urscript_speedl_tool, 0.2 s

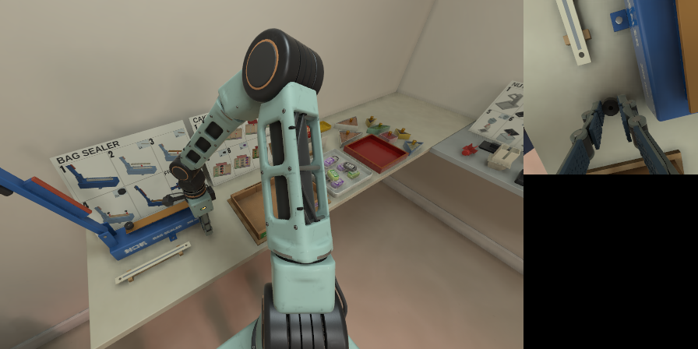R -193 637 426, 0 100 0, -54 0 84, 24. Base. Camera 673, 0 68 74, 100 0 0

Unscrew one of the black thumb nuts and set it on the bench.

speedl(in_tool([0.000, 0.001, 0.044, 0.00, 0.00, 0.00]), a=5)
rq_move(255)
set_base([0.000, 0.000, 0.00])
